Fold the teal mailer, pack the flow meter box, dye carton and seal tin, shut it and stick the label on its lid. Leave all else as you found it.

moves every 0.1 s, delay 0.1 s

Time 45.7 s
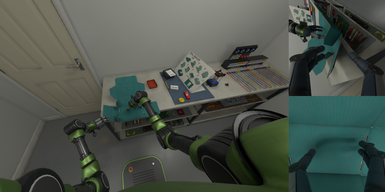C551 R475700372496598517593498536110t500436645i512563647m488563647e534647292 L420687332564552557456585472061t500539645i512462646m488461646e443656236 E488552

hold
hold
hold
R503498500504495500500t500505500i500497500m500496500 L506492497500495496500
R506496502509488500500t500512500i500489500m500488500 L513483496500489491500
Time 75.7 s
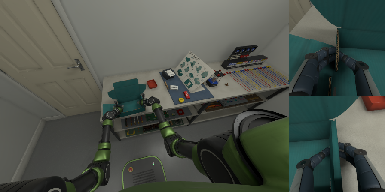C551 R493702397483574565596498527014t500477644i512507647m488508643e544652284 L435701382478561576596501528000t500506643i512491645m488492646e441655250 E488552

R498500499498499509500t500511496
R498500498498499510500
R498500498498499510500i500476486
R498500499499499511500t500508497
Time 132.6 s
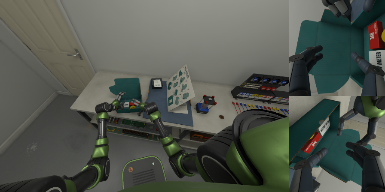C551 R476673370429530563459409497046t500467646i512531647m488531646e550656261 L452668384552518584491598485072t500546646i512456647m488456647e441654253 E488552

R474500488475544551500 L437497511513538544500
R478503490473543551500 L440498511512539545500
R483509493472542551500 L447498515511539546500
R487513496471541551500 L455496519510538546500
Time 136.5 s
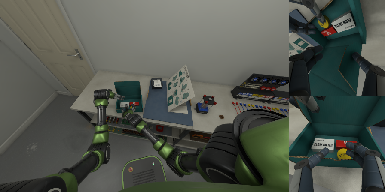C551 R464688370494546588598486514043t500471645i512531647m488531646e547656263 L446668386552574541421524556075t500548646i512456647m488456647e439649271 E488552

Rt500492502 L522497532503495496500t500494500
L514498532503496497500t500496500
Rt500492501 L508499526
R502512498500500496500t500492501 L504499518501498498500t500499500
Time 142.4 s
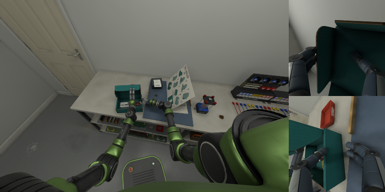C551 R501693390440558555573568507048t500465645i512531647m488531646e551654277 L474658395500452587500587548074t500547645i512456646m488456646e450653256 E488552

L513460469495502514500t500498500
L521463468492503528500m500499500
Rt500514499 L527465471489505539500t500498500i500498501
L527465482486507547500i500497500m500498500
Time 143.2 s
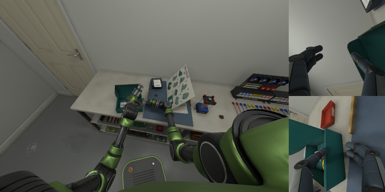C551 R501693391440558556572569507047t500467646i512531647m488531646e551654277 L487633381533489594441575530072t500545646i512456646m488456646e449655248 E488552

L499480528476519545500
Rt500515497 L492487533475521543500
L486492537474523542500
Rt500514497 L479498539473526540500
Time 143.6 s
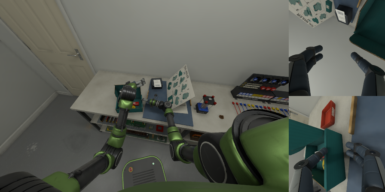C551 R501693391440558555572569507046t500467646i512531647m488531646e551654277 L488626390546538580414542529072t500545646i512456647m488456646e456647273 E488552

L473502539472527538500
L466509538471529536500
L462514535472529534500
Rt500515496 L464517527475526528500
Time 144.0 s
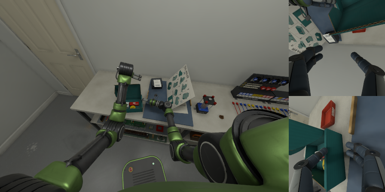C551 R501693390440558555572569507046t500467646i512531647m488531646e551654276 L480627402540577550413516546072t500545646i512456647m488456646e458628300 E488552

L470517518481521521500
L481512509488513512500
Rt500515497 L491506503495506506500
hold
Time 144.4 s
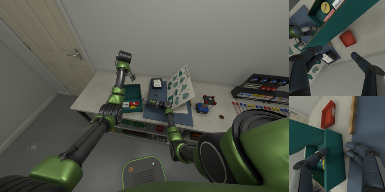C551 R501693390440558555572569507046t500468645i512531647m488531646e551654276 L467634410521597512428507569072t500545646i512456647m488456646e457612312 E488552

hold
hold
L500500500
Rt500515498 L500503496
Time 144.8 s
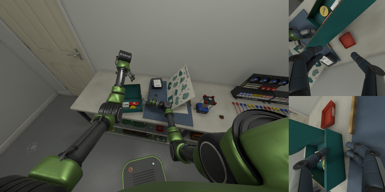C551 R501693390440558555572569507046t500468645i512531647m488531646e551654276 L467634410519598511429506570072t500545646i512456647m488456646e457612313 E488552

L500510489
L500517477
L501522463
Rt500516497 L502525452500499500500
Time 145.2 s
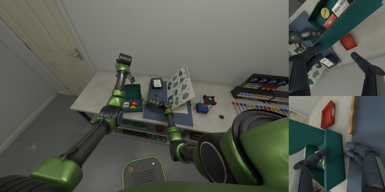C551 R501693390440558555572569507047t500467646i512531647m488531646e551654276 L467638405519598511429506570072t500545646i512456647m488456646e456616310 E488552

L503529446
L503533447
L504538450500500500500i500499500
L503541455502500500500
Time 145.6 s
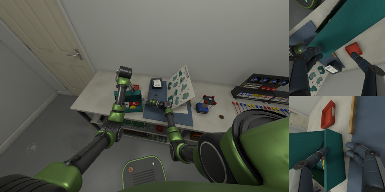C551 R501693390440558555572569507046t500467646i512531647m488531646e551654276 L468648387519597512428506569072t500545646i512457647m488456646e456632296 E488552

Rt500516497 L503542460506500500500
L502540466513499499500i500498500
L501535473523498499500
L499528480530497498500i500498500
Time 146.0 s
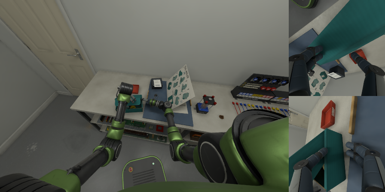C551 R501693390440558555572569507046t500468646i512531647m488531646e551654276 L469663374519596522427499569072t500545646i512457646m488456646e454645277 E488552

L497522487533495496500
Rt500516497 L497518492534494493500
L496515496535494491500
Rt500516497 L496513498535494491500
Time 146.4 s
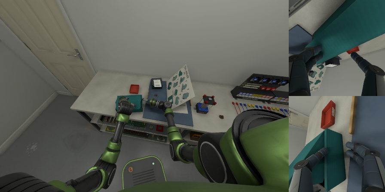C551 R501693391440558556572569507046t500468646i512531647m488531646e551654277 L468670370521578558422477559073t500545646i512454646m488456646e449655251 E488552

L496512499535494490500i500501501
L497512501534494489500i500503501
L498511502533494489500
L498512502531494489500i500504501
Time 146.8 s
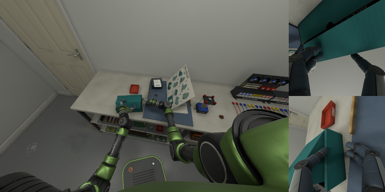C551 R501693391440558556573569507046t500468646i512531647m488531646e551654277 L467674370523545586415466540073t500545646i512454647m488456646e444656234 E488552

L499514500527496490500
R501509498 L500515498522498491500
L500515496515500492500i500504500
L499514496506502493500
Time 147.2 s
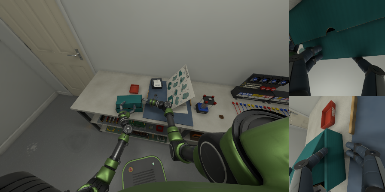C551 R501693391440558556573569507046t500468646i512531647m488531646e551654277 L466678369522514596410466526073t500545646i512454647m488456646e443656231 E488552

L498513495493505495500i500505500
L497510496482507496500
L498509495476509498500i500502500
L499508495475510500500i500499500
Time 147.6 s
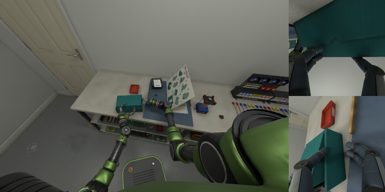C551 R501693391440558556573569507046t500468646i512531647m488531646e551654277 L465682367529523593410475534070t500545646i512458647m488456646e442656229 E488552

L499510494475511501500i500498500
L499514494476510502500
R500505498 L500517494482508501500
R500501497 L501518496489505501500t500500499
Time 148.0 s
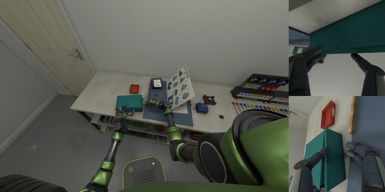C551 R501693391440558555573569507046t500468646i512531647m488531646e551654277 L465687365539549578415487551072t500546646i512457647m488456646e443656227 E488552

R501494496 L501513497t500499499
R502488496499500498500
R505484497t500511497 L500501498t500498500
R506482498t500503498 L500492498t500497501
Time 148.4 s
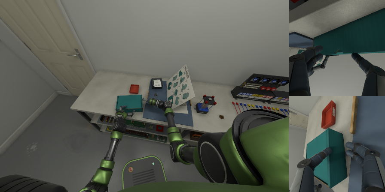C551 R501690389441560555574567506033t500480644i512531647m488531646e551655275 L465689364541553574417488554074t500547644i512457647m488456646e443656228 E488552

R504486499t500490502 L500486498
R502491499t500487502 L500482499
Rt500489502 L500487498t500500501
L500493499t500501500
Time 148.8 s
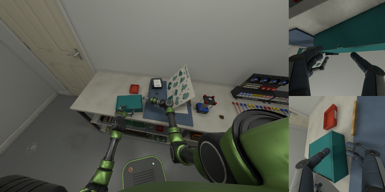C551 R503686389442560555574567506042t500472645i512531647m488531646e552655273 L465685363541554574417489554071t500544645i512457647m488456646e443656227 E488552

hold
hold
hold
hold
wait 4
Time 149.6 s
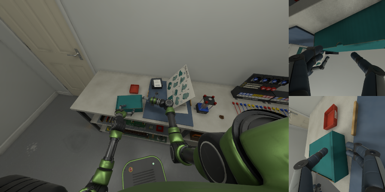C551 R503686389441560555574567506045t500469645i512531647m488531646e551655274 L465684363541554574417490554072t500545645i512457647m488456646e443656227 E488552

R504502504504500495500t500504500i500495500m500496500 L496497505498498498500t500492500i500507500m500508501
R510504510509500489500 L491493511494496495500t500488500i500512500m500512501
R519506519517499479500t500504500i500495500m500495500 L485488521488492489500t500488500i500512500m500512500
R527506527524498470500t500501500i500499500m500499500 L483485528481491483500t500488500i500512500m500512500
R532505531529496463500t500505499i500496499m500496499 L487486535476492478500t500498500i500501500m500501500
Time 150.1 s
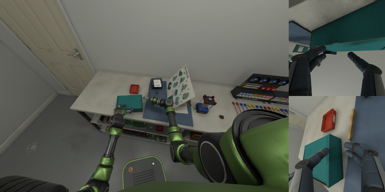C551 R506687393449561561581557512037t500472645i512526646m488527646e552654275 L463682367541556572414498551052t500535646i512466647m488466647e444656232 E488552

R534502532530495460500t500501500i500499500m500499500 L493488538472496475500t500495499i500504499m500504499
R534498531530493459500t500503500i500497500m500497500 L496491540469498475500t500496500i500504500m500504500
R533494530529491459500t500500501i500500501m500500501 L494490541467500477500t500495500i500505500m500505500
R532492527528489458500t500499501i500501501 L489485539465502481500t500496500i500505500m500505500
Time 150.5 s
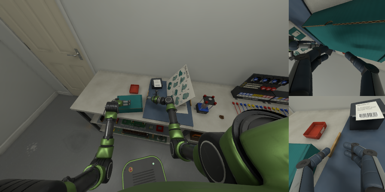C551 R518688405472553580595506530033t500475645i512524646m488525646e552654279 L459678380554563556416538538039t500528645i512472647m488472646e444653257 E488552

R530489525527487457500i500501500 L484480536465503485500i500502499m500502499
R527489522525485457500t500499500i500501500 L482477527469502490500t500494499i500505499m500505499
R525488520523484457500 L484479517476502494500t500499500i500501500m500501500
R523488518520483456500 L490486507486501497500t500496499i500504500m500503500
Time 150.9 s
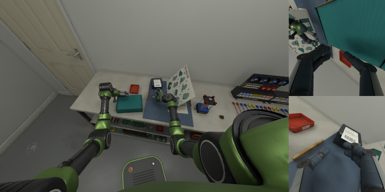C551 R530685414481535592577448536034t500474646i512525647m488525647e553652283 L455673392569567527428567518030t500524645i512477646m488477646e438638288 E488552

R522489515518482456500 L494492502493501499500t500502501i500499501m500499501
R520491513516481456500
R519493511513482459500
R515496508509486467500 Lt500501500
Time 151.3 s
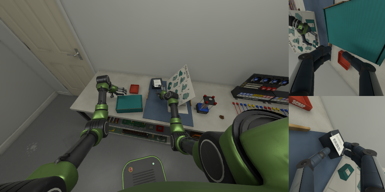C551 R538681421475523594530409530034t500474646i512525647m488525647e553651287 L452669394571568517430571509028t500523645i512478647m488477647e436630297 E488552

R511497506506490476500
R505498502503494487500
R502499500501498494500
hold
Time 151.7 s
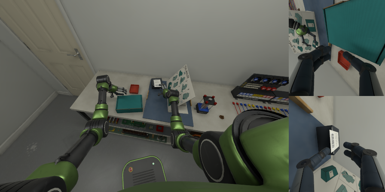C551 R542680424469524592494403523034t500474646i512525647m488525647e554650289 L452669394571568517430571509030t500524646i512477647m488477647e436630297 E488552

hold
hold
R498502502t500505500i500495500m500495500
R497506505
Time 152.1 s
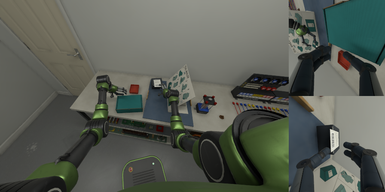C551 R542680424470524592492403523034t500474646i512525647m488525647e554650290 L452669394571568517430571509030t500524645i512477647m488477647e436630297 E488552

R495511510t500505500i500494500m500494500
R494514514500501500500t500505500i500494500m500494500
R493513517t500505500i500494500m500495500
R494510518t500505500i500494500m500494500
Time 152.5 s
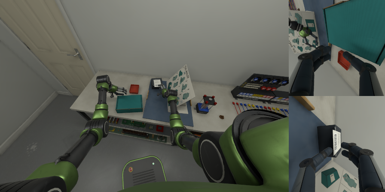C551 R540685428470524592492403523020t500481646i512518647m488518647e553649293 L452669394571568517430571509030t500524645i512477647m488477647e436630297 E488552

R495505516t500505500i500494500m500494500
R496503511t500505500i500494500m500494500
R497501505t500505500i500494500m500494500
R499499502t500505500i500494500m500494500
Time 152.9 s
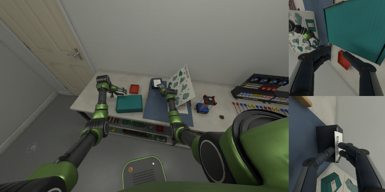C551 R539687433470524592493403523007t500487646i512511647m488511647e553646299 L452669394571568517430571509030t500524645i512477647m488477647e436630297 E488552

Rt500505500i500494500m500494500
R500499499t500505500m500495500
Rt500503499i500497499m500497499
Rt500509495i500492496m500493496
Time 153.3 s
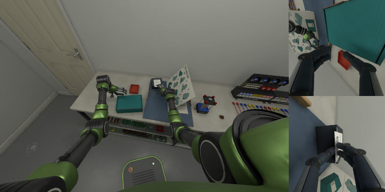C551 R538687434470524592493403523000t500490646i512507648m488507648e553646300 L452669394571568517430571509030t500524645i512477647m488477647e436630297 E488552

Rt500515491i500487493m500488493
Rt500516491i500486493m500487493
Rm500488494
R500498498
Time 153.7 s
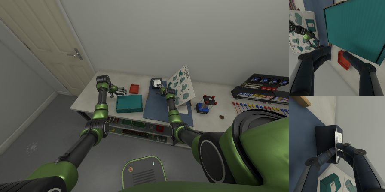C551 R538687434470524592493403523000t500492644i512506647m488506646e553645300 L452669394571568517430571509030t500524645i512477647m488477647e436630297 E488552

R500494498498500500500t500514493
R500489499496500500500
R500483500494500500500
R500478501493500500500m500488494
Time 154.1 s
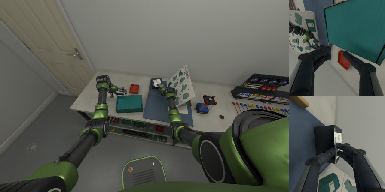C551 R538685434470527592493404526000t500494644i512504646m488505646e553645300 L452669394571568517430571509030t500524645i512477647m488477647e436630297 E488552

R499474504492500500500t500509496i500491496m500490495
R499471507492500499500t500505498i500493497m500493497
R499471509491500499500
R500471511491500500500i500493496
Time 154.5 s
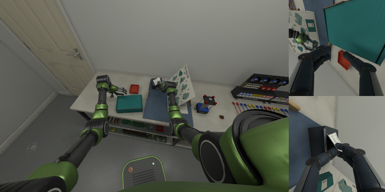C551 R538676436471536589492407535000t500495643i512504646m488504645e553643305 L452669394571568517430571509030t500524645i512477647m488477647e436630297 E488552

R499472512491500500500
R499472513491500500500
R498473513492500499500
R495476510493500499500
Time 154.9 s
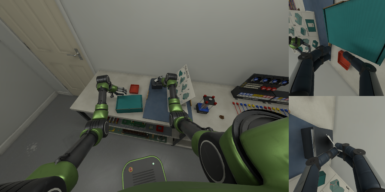C551 R538667440471546584492411545000t500495643i512503646m488504645e552637314 L452669394571568517430571509030t500524645i512477647m488477647e436630297 E488552

R485483497497501498500
R473490482500501498500
R460497464505501499500
R452501451508500499500
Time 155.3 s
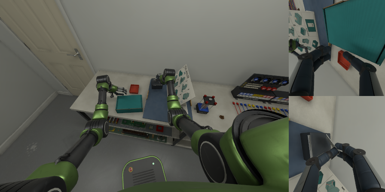C551 R532662438473549583491413549000t500495643i512503646m488504645e550634317 L452669394571568517430571509030t500524645i512477647m488477647e436630297 E488552

R449504443509499500500t500507497i500492496m500493497
R449505442509499501500t500508496i500491495m500492496
R449505442508499501500t500510496i500490495m500491496
R449505442507499501500t500510495i500489495m500490495
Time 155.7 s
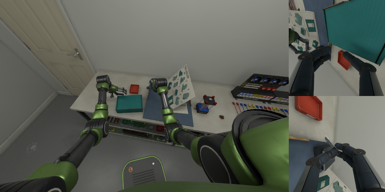C551 R514663419472540587490409539000t500495643i512503645m488503645e545646298 L452669394571568517430571509030t500524645i512477647m488477647e436630297 E488552

R448505442506498502500i500490495m500491496
R448505443506498502500
R447507444
R447508445504499501500
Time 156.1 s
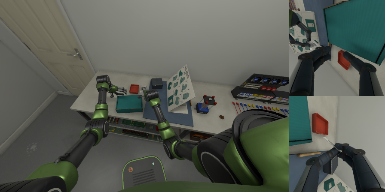C551 R496665399470533590491406532000t500496643i512503645m488503645e543653280 L452669394571568517430571509030t500524645i512477647m488477647e436630298 E488552

R447510447503499500500
R449511450503498500500
R458509459
R469507470502499500500
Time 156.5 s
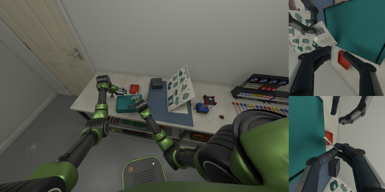C551 R477668380469530590491405529000t500496643i512503645m488503645e544655269 L452669394571568517430571509030t500524645i512477647m488477647e436630298 E488552

R483503484
R493502493
hold
hold
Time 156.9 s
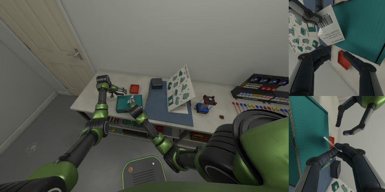C551 R471670375469529591491404527000t500496643i512503645m488503645e544655267 L452669394571568517430571509030t500524645i512477647m488477647e436630298 E488552

R501499499
hold
hold
hold
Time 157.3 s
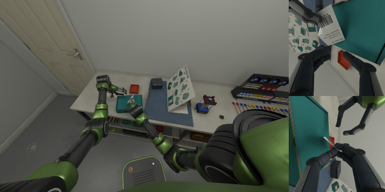C551 R471670375469529591491404527000t500496643i512503645m488503645e544655267 L452669394571568517430571509030t500524645i512477647m488477647e436630298 E488552

R501499499
hold
hold
R501501499 L506500499
R501504500 L513500499
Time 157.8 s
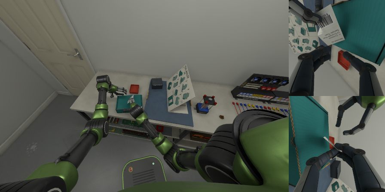C551 R471670375469529591491404527000t500496643i512503645m488503645e544655266 L452669394571568517430571509030t500524645i512477647m488477647e436630298 E488552

R500508500 L525501500
R500511499 L533502501501499500500
R500514499 L538504501
R501515499 L537505501
